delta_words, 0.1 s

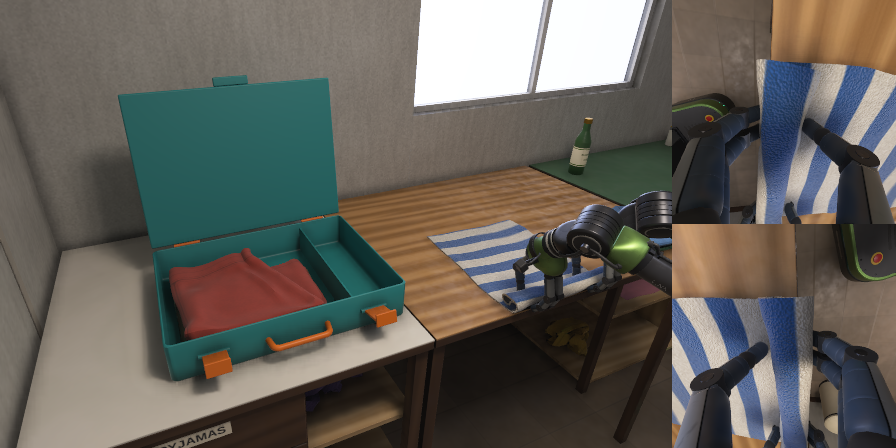R 580 600 867, -6 99 13, 39 14 -91, 35, tips 0 -26 146, 12 25 147, -12 26 147. L 424 600 801, -5 99 13, -39 -14 91, 37, tips 0 28 145, 12 -27 147, -12 -26 147. Base. Camera 620, 0 46 89, 100 1 0

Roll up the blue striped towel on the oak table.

R left 1 up 3 away 1 tipnear 7 tipright 3 close 2t500501500i500500500m500498500 L up 4 away 1 tipnear 6 tipright 3 close 1t500500500i500501500m500500500 B500500500
